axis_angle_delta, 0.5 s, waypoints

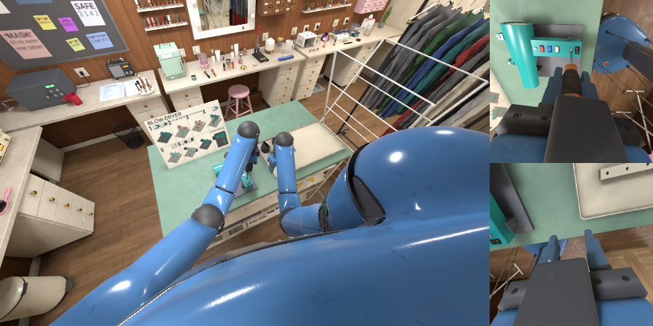R 441 -370 122, 0 0 -100, 0 -100 0, 42. L 459 -214 225, 0 0 -100, -99 15 0, 30. Base. Camera 95 -30 860, 50 -23 -83, -42 -91 0

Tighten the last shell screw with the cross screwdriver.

right position: 0.0 0.0 0.0
left position: 0.2 0.0 0.1; rotation: 0.00 0.00 1.00 63.7; gripper: 0.0
base: 0.0 0.0 0.0
